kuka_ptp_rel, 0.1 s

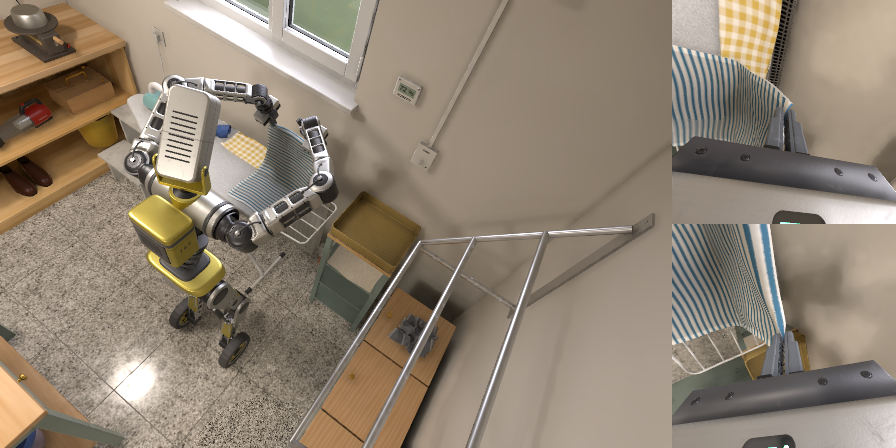R joints 116 27 -108 78 -87 73 -39, 598 -139 1151, 44 -1 -90, 90 -1 44, 4. L joints 118 21 -111 76 -83 71 143, 599 105 1152, 44 0 -90, 90 -1 44, 4. Torso joints 462. Base. Camera -405 -664 2195, 56 20 -80, 54 -82 18

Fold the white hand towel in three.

R: PTP_REL {A1 -1.77, A2 -0.78, A3 -0.19, A4 -1.95, A5 -0.88, A6 -1.82, A7 -0.49}
R: GRIP(4.0)
L: PTP_REL {A1 -1.73, A2 -0.77, A3 -0.50, A4 -1.85, A5 -1.08, A6 -1.69, A7 -0.52}
L: GRIP(4.4)
